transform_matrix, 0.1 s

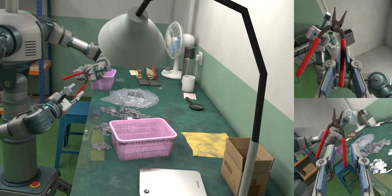R 374 -245 242, 24 95 18, 82 -10 -56, 30. L 354 -153 282, -5 -97 24, -38 24 89, 9. Camera 743 -1321 643, -9 94 -34, 99 12 8
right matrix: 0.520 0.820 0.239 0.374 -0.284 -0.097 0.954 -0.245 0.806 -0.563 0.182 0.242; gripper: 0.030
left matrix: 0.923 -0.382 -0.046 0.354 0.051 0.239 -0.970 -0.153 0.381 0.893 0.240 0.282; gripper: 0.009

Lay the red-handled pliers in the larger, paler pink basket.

right matrix: 0.520 0.822 0.234 0.375 -0.295 -0.084 0.952 -0.234 0.802 -0.564 0.199 0.240
left matrix: 0.923 -0.382 -0.044 0.353 0.052 0.237 -0.970 -0.153 0.381 0.893 0.239 0.282; gripper: 0.000
